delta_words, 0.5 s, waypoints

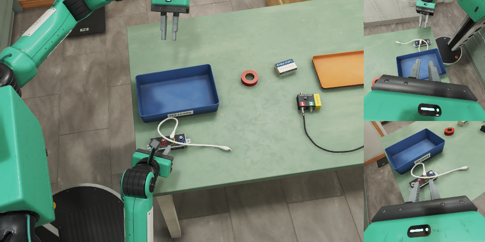R -127 1064 516, 23 60 77, 96 0 -29, 25. L -98 901 828, -10 70 -71, -97 9 22, 22. Camera 1173, -5 87 50, 100 6 0

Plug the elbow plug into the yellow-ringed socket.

R left 8 up 27 near 24 L right 0
